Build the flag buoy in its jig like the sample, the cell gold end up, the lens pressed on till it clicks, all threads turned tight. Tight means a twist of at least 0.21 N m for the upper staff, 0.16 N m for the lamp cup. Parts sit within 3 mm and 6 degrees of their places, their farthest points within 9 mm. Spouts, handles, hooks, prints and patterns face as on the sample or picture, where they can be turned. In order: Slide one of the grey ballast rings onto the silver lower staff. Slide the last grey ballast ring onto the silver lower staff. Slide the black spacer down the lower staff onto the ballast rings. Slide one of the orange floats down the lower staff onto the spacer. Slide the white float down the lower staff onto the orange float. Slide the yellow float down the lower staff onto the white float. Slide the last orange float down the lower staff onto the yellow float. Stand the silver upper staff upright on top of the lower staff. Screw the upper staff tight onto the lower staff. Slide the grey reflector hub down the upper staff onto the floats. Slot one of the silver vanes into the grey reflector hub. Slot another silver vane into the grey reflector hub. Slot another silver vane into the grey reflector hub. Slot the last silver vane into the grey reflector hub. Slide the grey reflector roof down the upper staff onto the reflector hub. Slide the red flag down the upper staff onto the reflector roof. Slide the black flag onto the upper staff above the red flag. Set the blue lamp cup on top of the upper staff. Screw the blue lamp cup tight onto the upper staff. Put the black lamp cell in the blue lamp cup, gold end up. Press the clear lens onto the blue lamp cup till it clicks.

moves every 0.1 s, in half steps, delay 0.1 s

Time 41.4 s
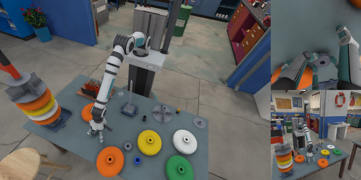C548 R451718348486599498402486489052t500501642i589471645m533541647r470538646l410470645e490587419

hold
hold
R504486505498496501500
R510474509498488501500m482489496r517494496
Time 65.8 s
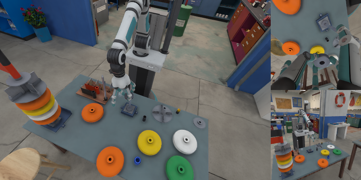C548 R494637375515599497597484481053t500501642i589471645m531540646r468540646l411471645e514534468

R509440579500466500500t499505496r523491494
R507468575500470500500t499505497
R507492564502476499500t499504497
R505506543501482497500t499504497
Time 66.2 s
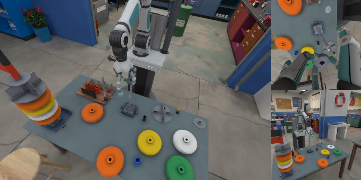C548 R495628389515599499599485501053t500501642i589471645m531540646r468540646l411471645e517531480

R503506527501490497500t499505497m478493495
R500504515502496499500t499504497
R499500507500498500500t499504498
Rt499504498
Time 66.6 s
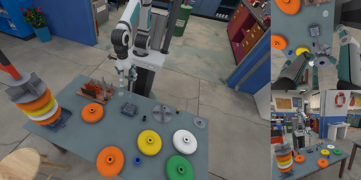C548 R496629395515599502598485510052t500501642i589471645m531540646r468540646l411471645e519530484

Rt499504498r524492495
Rt499505497r524492494
Rt499505497
R499496503501500497500t499504497
Rt499504497r524493495
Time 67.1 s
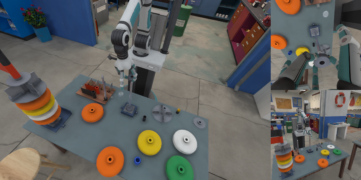C548 R496630395515599502598485511052t500501643i589471645m531540646r468540646l411471645e519530484

Rt499504497
R501496502500500500500t499504497
R502500504499500503500t499504497r524492494
R502502504498500505500t499504498
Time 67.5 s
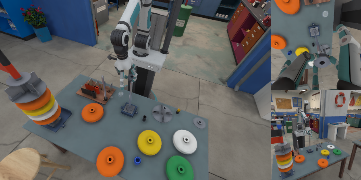C548 R496630395515599502598484511053t500501642i589471645m532540646r468540646l411471645e519530483

R500504504499500507500t499504498
R502506504499500509500t499504498
R501510502499500507500t499504497
R502514504500500504500t499504497
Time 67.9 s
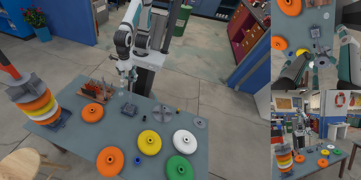C548 R496631396510600501599490511053t500501643i589471645m532540646r468540646l411471645e519530484

R500516504t499504497r524493494
R499518503t499504498
R497522503t499503498
R497528503499500498500t499504498
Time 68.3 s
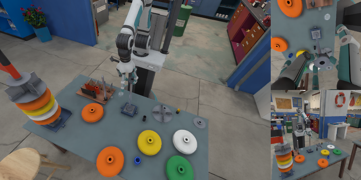C548 R497635396507600501599492511053t500501643i589471645m532540646r468540646l411471645e519530483

R497546503500500489500t499504497
R497568503501500482500t499504498
R496582502502500480500t499504498r524494495
R499586503502500484500t499504498
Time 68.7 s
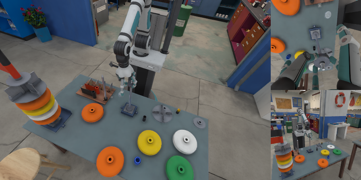C548 R496646396514599502599486510053t500501643i589471645m531540646r468540646l411471645e517531477

R500588504501500491500t499504497r524493494
R502588504t499504497
R502588504t499504497r523494495
R502588504t499503498r523494495
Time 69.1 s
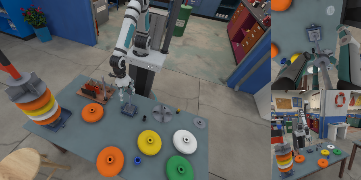C548 R496667396521598503597479510053t500501643i589471645m531540646r468541646l411471645e510537462

R500592504t498502499
R499590503t498502499r524492495
R502590504t498502498r525491494
R502590504t498502498r524492494
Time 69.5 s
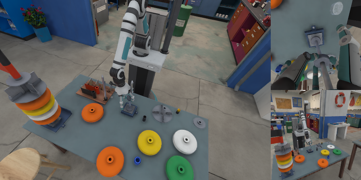C548 R496684396523597503597477510055t500502642i589471645m531541646r468542646l411471645e505542452

R502588504t498502499
R502584504t498502499
R502570504t498502499r524492495
R502554504t498502499
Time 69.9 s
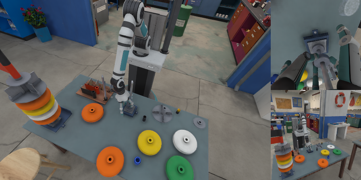C548 R496703396523597503597477510054t500501642i589471645m531541646r468542646l411471645e500552440

R502532504t498502499
R502518504t498502499
R503508503t498502498
Rt498502499
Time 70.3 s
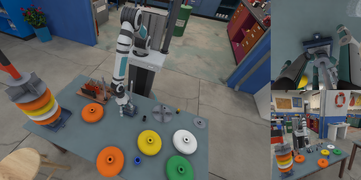C548 R496711396523597503597477510054t500502642i589471645m531541646r468542646l411471645e498558435

Rt498502499
Rt498502499r525491494
Rt498502498
Rt498502499
Rt498502499r524492495
Rt498502499
R503500503t498501499m481495496r521494496
R503502503t498499501m484496497r519495497
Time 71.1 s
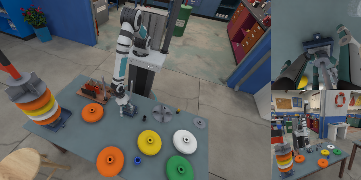C548 R496711396523597503597477510054t500502642i589471645m531541646r468542646l411471645e498558435

Rt498498501m485497497r517496497
R503502503t498498501m487497498r515496498
R503504503t499499500m490498499r508495499
Rt500501500m497499500r504499500
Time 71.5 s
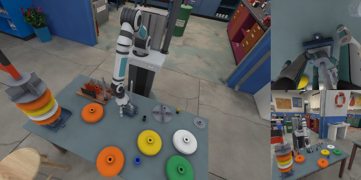C548 R496712396523597503597477510054t500500643i589471645m532541646r468542646l411471645e498558434

Rm500500501r500501500
Rt500500499m500501500
R503498503t500499500m500501500r500501500
R503484503t500498500r500501500
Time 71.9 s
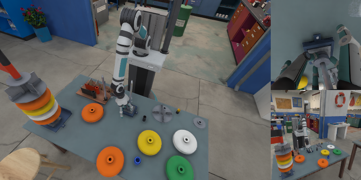C548 R496712396523597503597477510056t500500643i589471645m533542647r466542646l411471645e498559434

R499470503t500495501i503499499m501503500r499503500l497499499
R474462500t500488502i510497495m503506500r497507500l490497495
R447464498t500481502i513496492m505508500r496509500l487496493
R432472493t500477502i513496492m505509500r495509500l487496492
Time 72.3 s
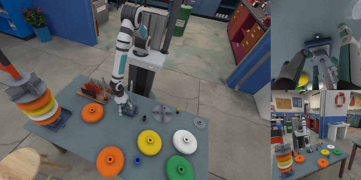C548 R493706395522598502597478510068t500491645i595469642m535546647r465547647l405469642e498556437

R433484495t500476501i512496491m506509500r494509500l488496491
R450492495t500476501i510497492m506509500r494509500l490496492
R469496498t500479501m505508500r495508500l493497494
R486498502t500483500i504499496m503504500r497504500l496499496
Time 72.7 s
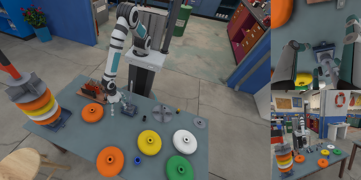C548 R480704394521598503597479510106t500460647i610464632m542557647r458558647l390464632e493555440

R494498500m500501500r499501500
Rm499499500r501499500l498500499
Rm499498500r501498500
Rm499498500r502498500
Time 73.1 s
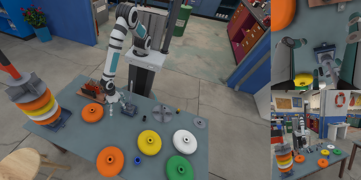C548 R479703394521598503597479510118t500447646i612464629m543559647r456560647l387463629e492556440

Ri501500500m498498500r502498500
Rm498498500r502497500
Rm498497500
Rm498497500r502497500
hold
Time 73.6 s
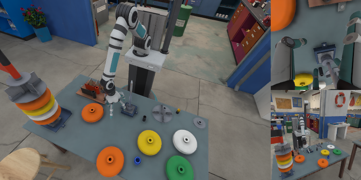C548 R479703394521598503597479510112t500447646i613463629m541556647r459556647l387464629e492556440

Rm498498500r502497500
Rm498498500
Rm498497500r502497500
Rm498497500
Rm498497500r502497500
hold
Rm498498500r502497500
Rm498497500
Rr502497500
Rm498497500
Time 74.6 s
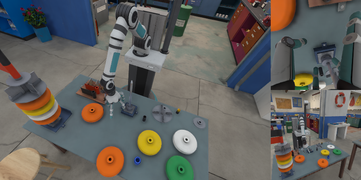C548 R479703394521598503597479510100t500447646i613464629m535549647r464549647l387464629e492556440

Rr502497500
Rm498497500
Rr502497500
Rm498497500
R499498498t500502500m499499500
R501496487t500505500m498496500r503497500
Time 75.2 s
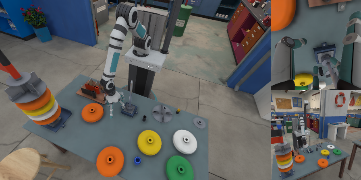C548 R479703394521598503597479510094t500447646i613464629m533545647r467546647l387464629e492556440

R506496467499504503500t500508500m496494500r504494500
R513494438500508504500t500510500m494492500r506492500
R526492416499510507500t500511500m493491500r506491500
R547492409499512509500t500511500m493491500r507491500
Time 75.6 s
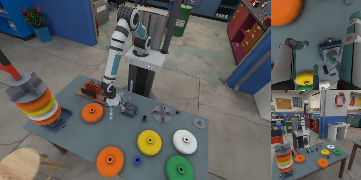C548 R481703384519598502598481507077t500457647i613464629m528539647r472539647l387464629e494557437

R565492412499514509500t500511500m493490500r507490500
R579492420499514507500t500505500m493491500r507490500
R586494430499514507500t500504500m497495500r503496500
R592496440499514509500m497496500r503496500
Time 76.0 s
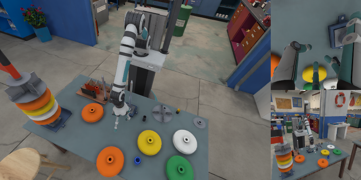C548 R498701364512599500599488496050t500468647i613464629m520527647r480527647l387464629e506562428

R600498454499514509500t500503499i499500500m498497499r502498499l501500500
R604500485499514509500t500508497i497501502m495493497r505493497l503501502
R605502517499514507500t500501500i500500499m499499500r501499500l500500499
R597502546499514507500t500498501m501501501r500500501
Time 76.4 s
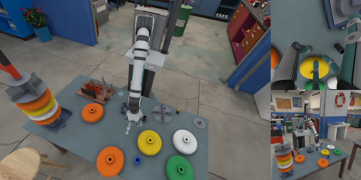C548 R517702359505600500599495487039t500474645i611464631m516522645r483523645l389464631e516563426

R584502561500512506500i502499499l499499499
R560502562502510504500t500498501l500500501
R539502553502508504500
R522500537l499500500
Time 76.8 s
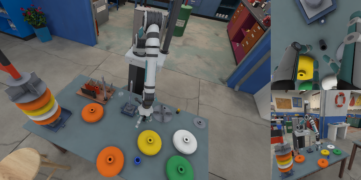C548 R533703370501600500598499478044t500470647i613463629m518524647r482525647l387463629e527558430

R510500524500502500500
R503498512
R502498506
hold
